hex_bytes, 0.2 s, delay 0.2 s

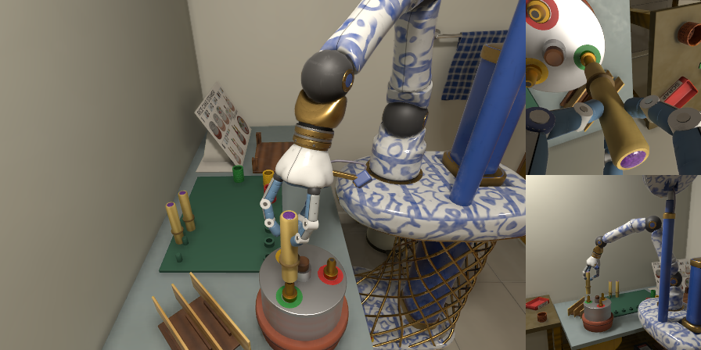R 29 353 373, -23 93 -27, -61 -36 -70, 25, tips 0 -19 145, 18 10 146, -18 10 146. Camera 692, -3 54 84, 100 5 0

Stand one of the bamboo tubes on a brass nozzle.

7FD7CB881800800800EEE800800800800800800800800800
